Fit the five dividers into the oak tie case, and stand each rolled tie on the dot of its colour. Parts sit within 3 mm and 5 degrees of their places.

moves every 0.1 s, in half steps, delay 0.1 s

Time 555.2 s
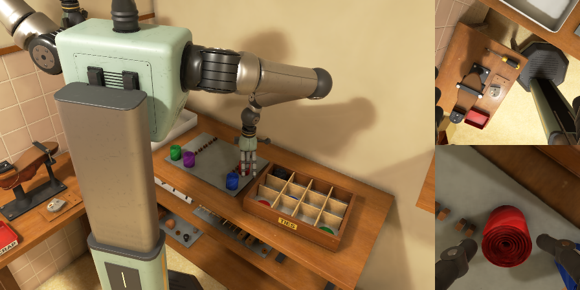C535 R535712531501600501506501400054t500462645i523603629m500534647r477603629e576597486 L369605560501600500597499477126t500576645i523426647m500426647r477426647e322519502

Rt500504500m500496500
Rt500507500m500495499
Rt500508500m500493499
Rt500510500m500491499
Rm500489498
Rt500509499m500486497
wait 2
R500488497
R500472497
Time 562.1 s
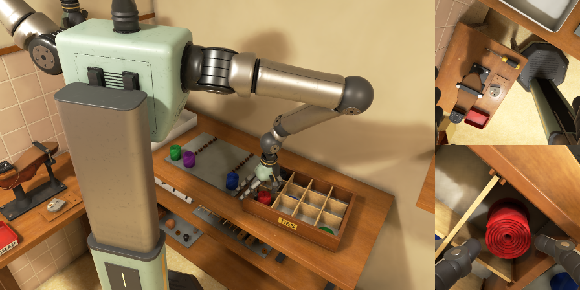C535 R549707480504600500403504477052t500464644i523604628m500534645r477604628e585583439 L370605560501600500597499477126t500576645i523426647m500426647r477426647e322519502

R422470560500510500500e504532601
R405490577500512500500e496546650
R402496582498512499500
R398500577497512500500t500499501m500501501
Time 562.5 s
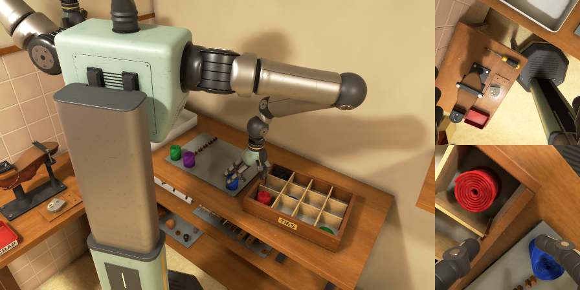C535 R535698491504600501401504483054t500463644i523603629m500535646r477603629e585587455 L369604559501600500597499477126t500576645i523426647m500426647r477426647e322519502

R398498577499514502500
R400498571500514503500
R399498572502512501500
R400498574500512500500e415506631
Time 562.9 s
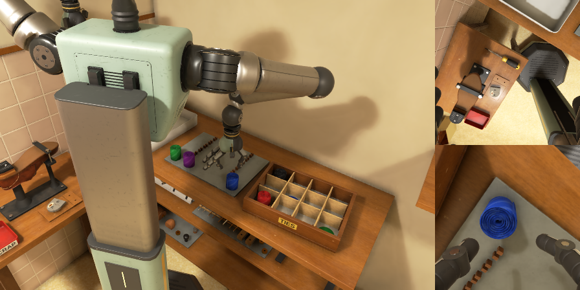C535 R514699509503600500400503493056t500462645i523603629m500536647r477603629e575597488 L369605560501600500597499476126t500576645i523426647m500426647r477426647e322519502

R401498576500512500500e408492624
R401498579500512500500e402482612
R401500576499512502500e401486594
R404498576502512501500e403496573
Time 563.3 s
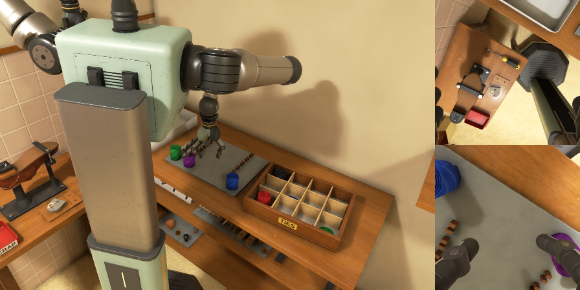C535 R493699526504600500400504502056t500462645i523603629m500536647r477603629e556597514 L369605560501600500597499477126t500576645i523426647m500426647r477426647e322519502

R403498573502512501500e399492565
R403496573500512503500e396484559
R407498574502512501500e398492545
R415506567502510501500e406506531
